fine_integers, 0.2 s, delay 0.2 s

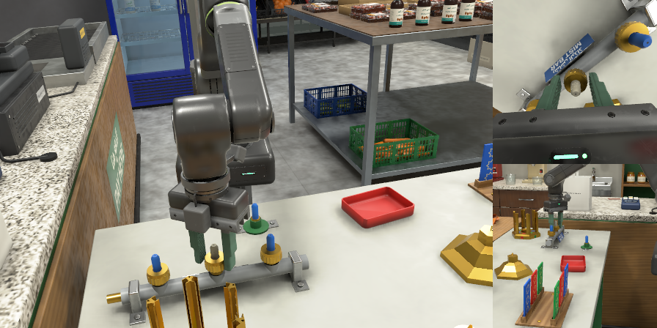R 628 -26 68, 0 0 -100, 48 88 0, 41. Camera 1181 7 495, -90 4 -44, 7 100 -6
62833,-2640,6776,7707,30439,10,4130

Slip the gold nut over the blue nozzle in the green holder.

62866,-2669,6721,20374,23922,-48,4130
